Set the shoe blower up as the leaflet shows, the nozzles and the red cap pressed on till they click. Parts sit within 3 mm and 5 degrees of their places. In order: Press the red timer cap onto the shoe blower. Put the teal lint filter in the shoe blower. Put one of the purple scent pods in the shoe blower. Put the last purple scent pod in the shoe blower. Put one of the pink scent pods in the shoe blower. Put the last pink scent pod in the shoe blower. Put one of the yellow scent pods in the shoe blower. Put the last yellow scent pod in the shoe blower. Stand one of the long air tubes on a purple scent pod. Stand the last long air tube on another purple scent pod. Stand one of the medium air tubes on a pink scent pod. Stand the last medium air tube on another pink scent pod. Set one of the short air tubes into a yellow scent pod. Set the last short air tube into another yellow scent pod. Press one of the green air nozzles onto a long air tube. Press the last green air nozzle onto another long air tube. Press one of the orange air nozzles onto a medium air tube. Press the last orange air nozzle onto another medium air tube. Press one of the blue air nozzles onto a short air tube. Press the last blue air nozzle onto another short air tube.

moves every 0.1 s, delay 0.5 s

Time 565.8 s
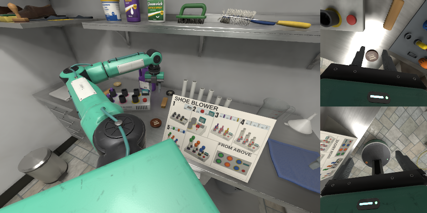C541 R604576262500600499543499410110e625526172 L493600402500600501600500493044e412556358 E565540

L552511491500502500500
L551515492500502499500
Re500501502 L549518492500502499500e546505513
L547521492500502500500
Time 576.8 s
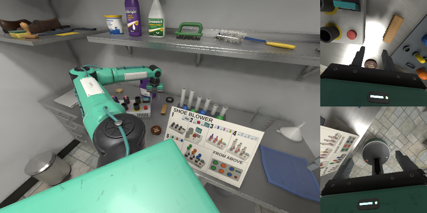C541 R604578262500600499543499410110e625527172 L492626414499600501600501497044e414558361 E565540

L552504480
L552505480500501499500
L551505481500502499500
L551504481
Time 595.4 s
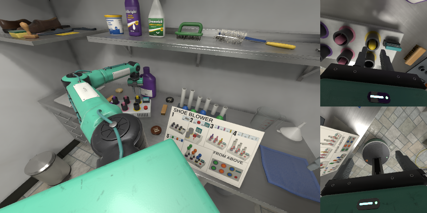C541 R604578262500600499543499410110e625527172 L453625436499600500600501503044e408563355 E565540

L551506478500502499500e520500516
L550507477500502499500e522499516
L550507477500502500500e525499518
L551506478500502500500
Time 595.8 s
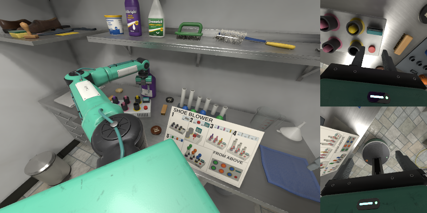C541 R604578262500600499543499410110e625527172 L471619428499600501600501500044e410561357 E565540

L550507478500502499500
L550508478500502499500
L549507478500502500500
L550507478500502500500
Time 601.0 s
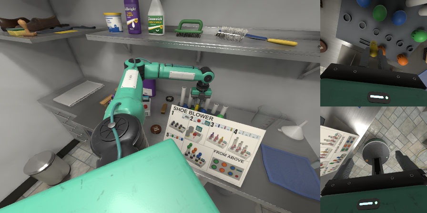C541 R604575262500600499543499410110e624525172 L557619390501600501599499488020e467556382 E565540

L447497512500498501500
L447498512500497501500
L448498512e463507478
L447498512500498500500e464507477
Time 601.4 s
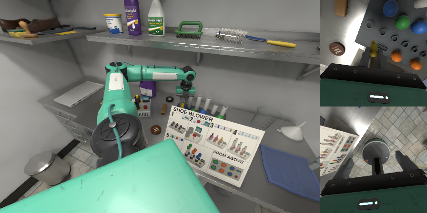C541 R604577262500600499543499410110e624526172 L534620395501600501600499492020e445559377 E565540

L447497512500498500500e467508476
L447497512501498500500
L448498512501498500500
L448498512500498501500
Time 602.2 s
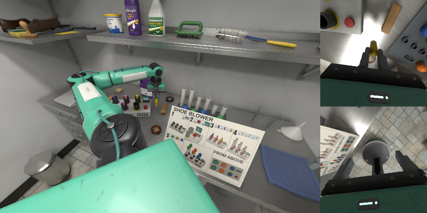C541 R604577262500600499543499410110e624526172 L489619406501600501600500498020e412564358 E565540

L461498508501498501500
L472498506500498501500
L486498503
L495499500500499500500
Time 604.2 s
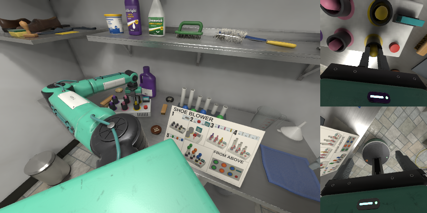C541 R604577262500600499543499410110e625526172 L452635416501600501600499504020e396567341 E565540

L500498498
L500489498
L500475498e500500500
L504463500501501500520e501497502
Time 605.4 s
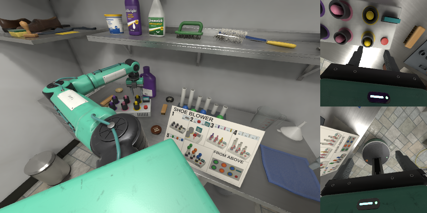C541 R604577262500600499543499410110e625526172 L461614419502600506600499499054e400565346 E565540

L551498512504505499500
L550500512504505499500
L551500512505504499500
L551499512505504499500
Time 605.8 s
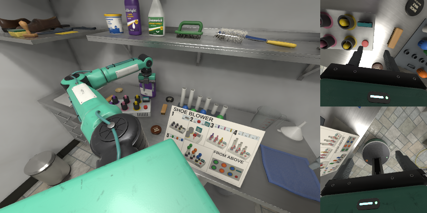C541 R604577262500600499543499410110e624526172 L480610423502599510600499493054e408563355 E565540

L551499512504505500500
L551499512504505500500
L551498511505504499500
L549498511505504499500
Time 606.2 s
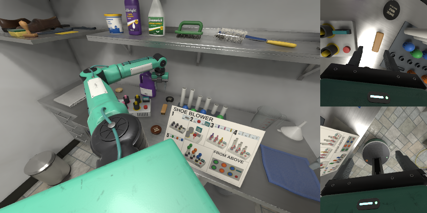C541 R604577262500600499543499410110e624526172 L505611430504598517599498485054e426560368 E565540

L547498511505504499500e544496512
L541498509504505499500e539495509
L532498507504505499500e530496505
L520498504504503499500
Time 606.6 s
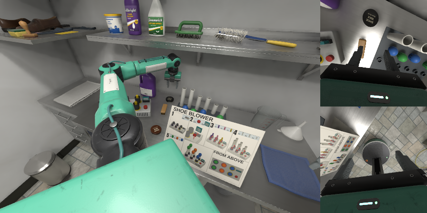C541 R604577262500600499543499410110e624526171 L524611435505598521598499479054e439559375 E565540

L508498501
hold
hold
hold
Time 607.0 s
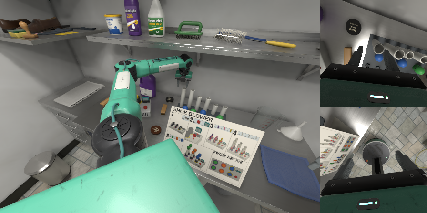C541 R604577262500600499543499410110e624526171 L543611440508596526596500473054e456558380 E565540

L497510498
L496522497
L496531498
L498535498
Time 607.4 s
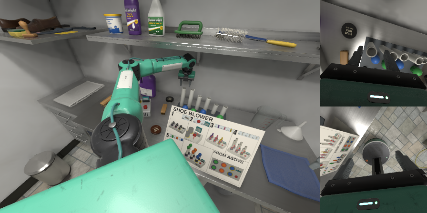C541 R604576262500600499543499410110e624526172 L547610442509595529596500471054e460557381 E565540

L499530498
L500521498
L500509498
L499502498
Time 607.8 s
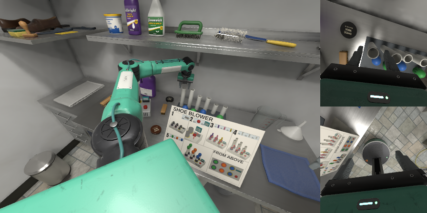C541 R604577262500600499543499410110e624526172 L546617441509595529596500471054e459558381 E565540

hold
L499498499
L499498499500500500460
L499498499500500500460
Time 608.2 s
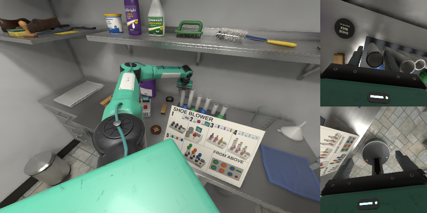C541 R604577262500600499543499410110e624526171 L546629441509595529596500471054e460561381 E565540

L500498499500500500460
L500498498500500500468
L500495498
L499481498
L499466499
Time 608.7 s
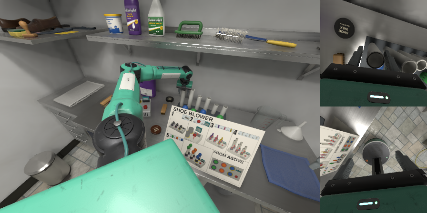C541 R604577262500600499543499410110e624526171 L546629441509595529596500471053e460561381 E565540

L499458498
L498459496
L485471487500499500500
L470484478500498500500
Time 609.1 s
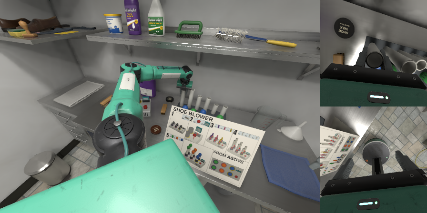C541 R604577262500600499543499410110e624526171 L546629441509595529596500471032e460561381 E565540

L456492474500497500500
L449494474500496500500
L446494478500496501500
L446492482499497501500
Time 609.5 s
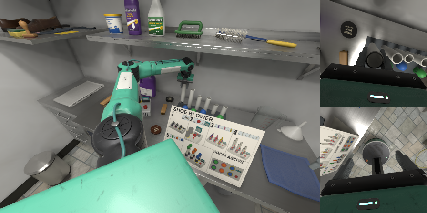C541 R604577262500600499543499410110e624526171 L545614441509595529596500471032e458558381 E565540

Re500500502 L446490486499497500500e457508477
L444489489500496500500
L443488492500496500500
L442488494500497500500
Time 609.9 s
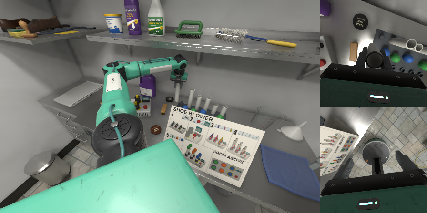C541 R604577262500600499543499410110e624526171 L529609431508595530597500475032e440559376 E565540

L443488497500497500500e468507473
L445488499500497501500e472508474
L445487501500496501500e474507474
L444488502500496500500e478507475
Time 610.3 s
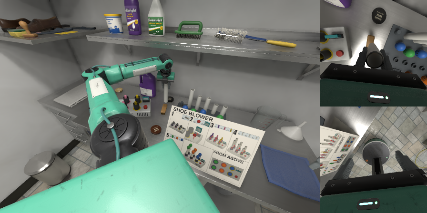C541 R604577262500600499543499410110e624526172 L506606426506595530598500480032e421562365 E565540

L443488503500497500500
L444488505500497500500
L444488506500496501500
L444487507500496501500e489502485
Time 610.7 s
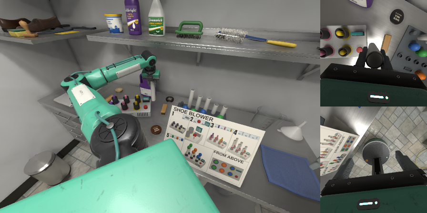C541 R604577262500600499543499410110e624526172 L482601424505595530599500485032e406565353 E565540

L444488508500496500500e491503487
L444488508501496500500e492501488
L444490509501497500500e493498489
L444495509501497501500e495499492
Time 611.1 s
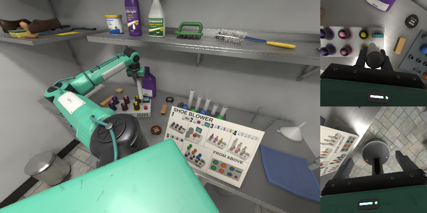C541 R604578262500600499543499410110e625526172 L458598426503595530599500490032e397568342 E565540

L446501510500496501500
L450506510500496500500
L460508508501496500500
L471508506501497501500
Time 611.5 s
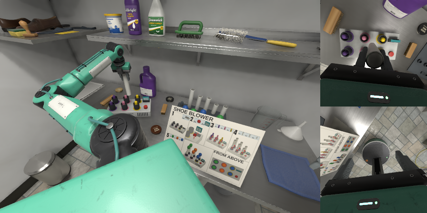C541 R604576262500600499543499410110e624526172 L434592430501595530600500496032e392568335 E565540

L485505502
hold
L500499498500499500500
hold
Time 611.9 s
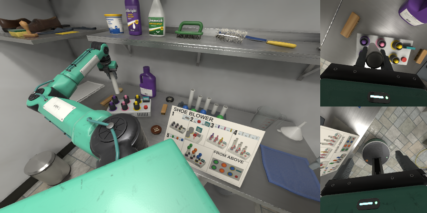C541 R604577262500600499543499410110e625526172 L411593434500596529600500501032e390568332 E565540

hold
L499508497
L498517496
L498521496
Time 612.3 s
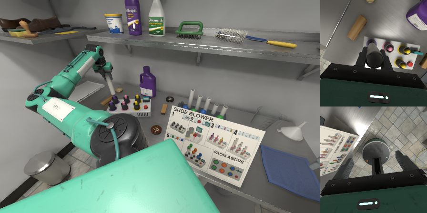C541 R604577262500600499543499410110e625526172 L403596436498595530600501503032e390568331 E565540

L499521498
L500522499
L500522498
L499519498e501510499
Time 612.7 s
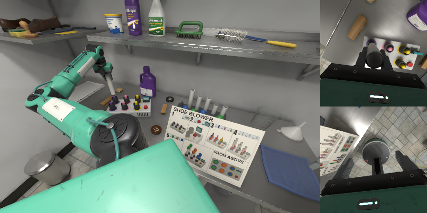C541 R604577262500600499543499410110e625526172 L403597436498596530600501504032e390568331 E565540

L499514498
L499507498
hold
hold
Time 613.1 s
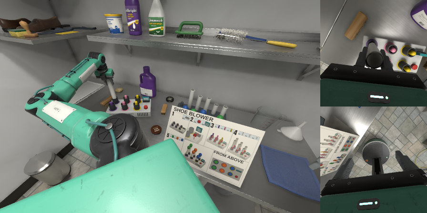C541 R604577262500600499543499410110e625526172 L403607436499595530600500504032e389571329 E565540

L500499498500500500513
hold
hold
hold
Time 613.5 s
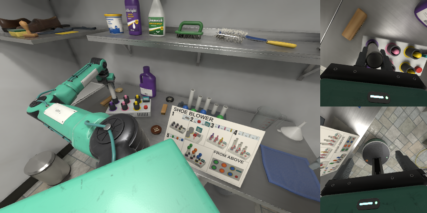C541 R604577262500600499543499410110e625526172 L403614435499595530600500504032e389575328 E565540

L499496499
L499481499
L500465499
L500454499
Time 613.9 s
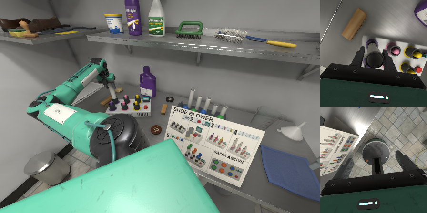C541 R604577262500600499543499410110e625526172 L403614435499595530600500504045e389575328 E565540

L503453498500500500510
L517463498500501500500
L532477499500503500500e507496513
L545493499500503500500
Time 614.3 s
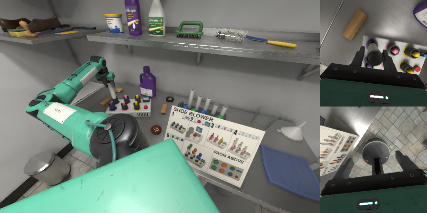C541 R604577262500600499543499410110e625526172 L403609435499595530600500504045e389573328 E565540

L552504499500503500500
L555509498500503500500
L556510497500504500500
L555510497500504500500e512502517
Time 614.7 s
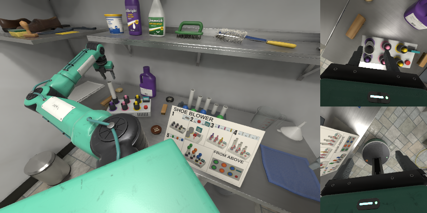C541 R604577262500600499543499410110e625526172 L408592435499595530600500503055e390567332 E565540

L555510498500503500500e515503520
L555510498500503499500
L555510498500503499500
L555510497500503500500
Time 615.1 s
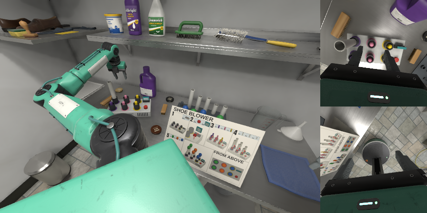C541 R604577262500600499543499410110e625526172 L430594435500595530600501498055e393567337 E565540

L556510497500504500500e523497525
L554510498500504499500
L554509498500503499500
L555509497500503500500
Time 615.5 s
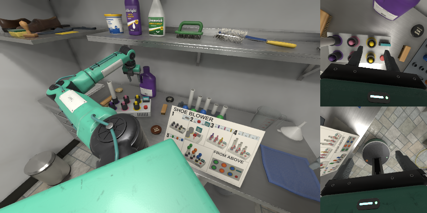C541 R604577262500600499543499410110e624526172 L454599435501595530600501493055e399567345 E565540

L555509497500503500500
L555508498500503499500
L555507498500504499500
L556505498500504500500
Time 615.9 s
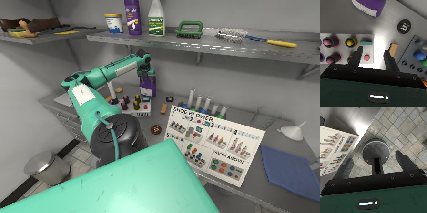C541 R604577262500600499543499410110e624526172 L478603435503595530599501488055e408565355 E565540

L556503498501503500500
L555502498501503500500
L555501498500503499500
L556501498500503499500e549495516
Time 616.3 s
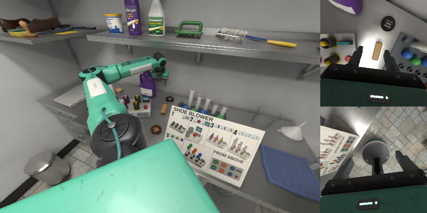C541 R604577262500600499543499410110e624526172 L505608435505595529599500483055e425560368 E565540

Re500499502 L556501498500504500500e550493514
L554501498501504500500e550495511
L551500498501503499500e548497508
L541500498500503499500e540498505
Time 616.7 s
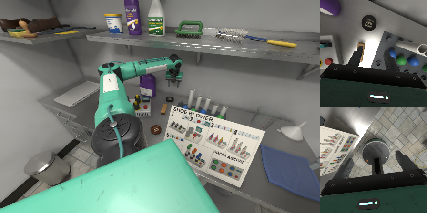C541 R604577262500600499543499410110e624526172 L526610435505595529598501479055e438559375 E565540

L529499498500503500500e532499503
L515499498e519499501
hold
hold
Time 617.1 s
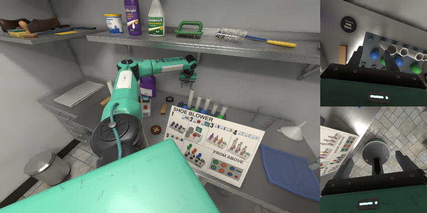C541 R604577262500600499543499410110e624525171 L550611435507595529597501474055e459557381 E565540

hold
L499509498
L500522499
L500531499
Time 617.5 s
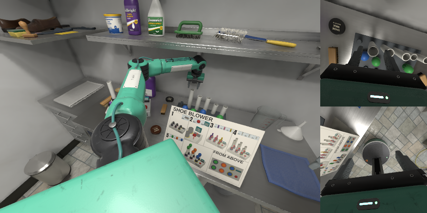C541 R604577262500600499543499410110e623525171 L561611435508596528596501471055e471556382 E565540

L499533499
L498528498
L499520498
L499509498
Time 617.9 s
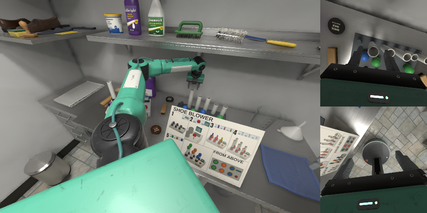C541 R604577262500600499543499410110e624525172 L561614435508596528596500471055e471556382 E565540

L499502498
hold
hold
L500498499500500499460
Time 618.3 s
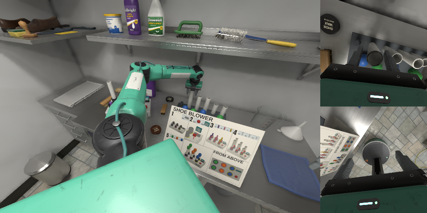C541 R604577262500600499543499410110e624525171 L561627435508595529596500471055e472560382 E565540

L500498499501500499460
L499498499501500500460
L499498498500500500468
L499495498
L499481498
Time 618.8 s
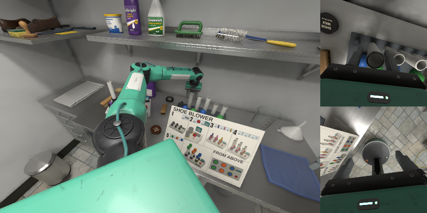C541 R604577262500600499543499410110e624525171 L561629435508595529596500471055e472561382 E565540

L500466499
Re500500502 L500458498e502488500
L497460497e500488500
L482471493500499500500e485493499
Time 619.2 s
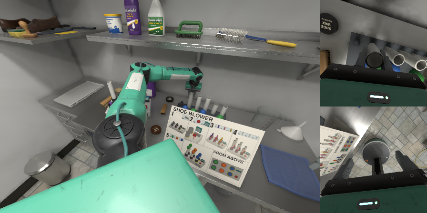C541 R604577262500600499543499410110e624525171 L561629435509595529596500471032e472561382 E565540

L464484488500498500500
L451493485500497500500
L446496484500497500500
L444495484500497501500
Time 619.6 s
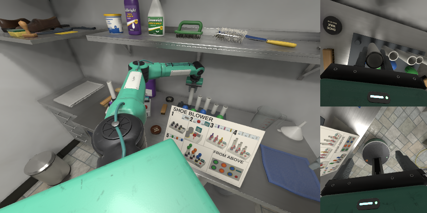C541 R604577262500600499543499410110e624525171 L561618435509595529596500471032e471558382 E565540

L445493484499496501500
L446491484499496500500
L445490486500497500500
L444489487500497500500e457509476
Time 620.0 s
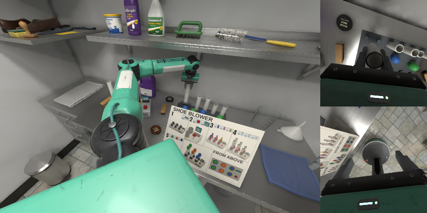C541 R604577262500600499543499410110e623525171 L548610431508595529596500473032e457557380 E565540

L443489488499497500500e458513474
L444489489499497500500
L444489489500497501500
L444489490500496501500
